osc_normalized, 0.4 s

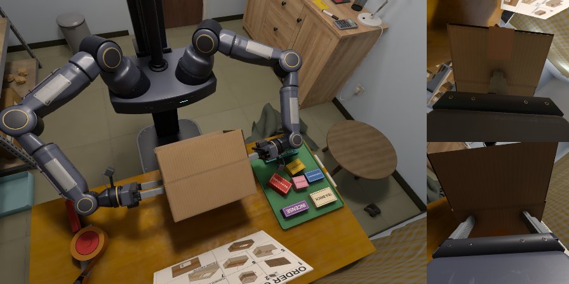R 532 -125 166, 5 100 -7, 58 3 81, 108. L 530 187 164, 9 -100 -3, 58 3 82, 0. Base. Camera 838 -96 918, -47 23 -85, 34 94 7

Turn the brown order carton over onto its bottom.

[0.010, 0.007, -0.029, -0.046, 0.458, -0.044, -0.96, 0.002, 0.018, -0.033, 0.035, 0.452, 0.053, 1.00, 0.000, 0.000, 0.000]
